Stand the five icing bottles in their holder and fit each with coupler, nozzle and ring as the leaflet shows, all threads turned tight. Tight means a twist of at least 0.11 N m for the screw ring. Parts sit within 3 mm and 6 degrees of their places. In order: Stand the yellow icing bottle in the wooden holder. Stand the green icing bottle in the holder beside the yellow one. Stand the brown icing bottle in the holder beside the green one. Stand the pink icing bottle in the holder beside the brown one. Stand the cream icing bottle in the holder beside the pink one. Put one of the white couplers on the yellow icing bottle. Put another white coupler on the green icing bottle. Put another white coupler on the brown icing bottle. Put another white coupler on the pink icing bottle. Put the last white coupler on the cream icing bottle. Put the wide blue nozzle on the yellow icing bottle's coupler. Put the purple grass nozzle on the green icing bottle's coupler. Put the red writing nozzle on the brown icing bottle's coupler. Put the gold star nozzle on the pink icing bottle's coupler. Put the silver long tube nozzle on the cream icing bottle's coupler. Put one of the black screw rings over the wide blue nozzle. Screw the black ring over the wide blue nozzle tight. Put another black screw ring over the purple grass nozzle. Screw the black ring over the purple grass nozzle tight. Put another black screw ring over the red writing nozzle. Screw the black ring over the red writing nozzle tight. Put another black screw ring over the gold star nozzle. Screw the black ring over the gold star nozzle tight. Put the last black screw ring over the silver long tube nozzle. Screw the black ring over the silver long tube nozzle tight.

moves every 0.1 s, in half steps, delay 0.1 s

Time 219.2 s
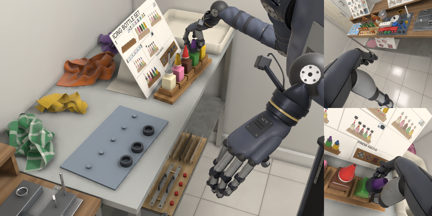C537 R536715637499600500438500578035t515521624i524571625m506571625r490541557l478541551e613678569 L539638383500600500590500544096t515512623i521394624m504394625r487393622l472396602e618620344

R502502501501608498500r500501499
R502502501499608497500
R503502499499608497500
R503502499499610497500
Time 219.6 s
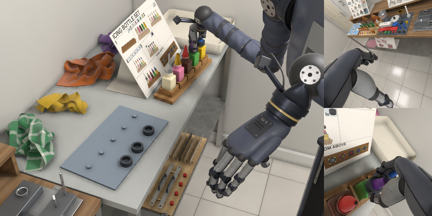C537 R536715637499600500513500599035t515521624i524571625m506571625r490542556l478542551e592687560 L539638382500600500590500544096t515512623i521394624m504394625r487393622l472396602e618620344

R501500498499586497500
R500500500499542497500
hold
R504500500
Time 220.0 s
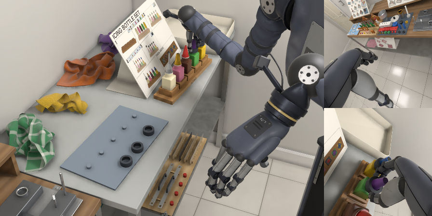C537 R536715637500600500550500586035t515521624i524571625m506571625r490542556l478542551e579687560 L539638383500600500590500544096t515512623i521394624m504394625r487393622l472396602e618620344

hold
hold
R500498500t501509498i499495499m500496499
R500496500t500501500i500499500m500499500
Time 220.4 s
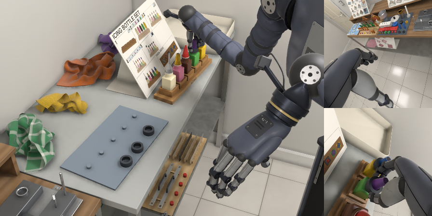C537 R536715637500600500550500587035t515521624i524571625m506571625r490542556l478542551e579687560 L539638383500600500590500544096t515512623i521394624m504394625r487393622l472396602e618620344

R500496500t500499500i500501500m500501500
R498494499500492500500t500498500i500503500m500503500
R499496497500456500500t500497500i500504500m500504500e552502504
R501498498500416500500t500496500i500506500m500505500r500499501l500499501
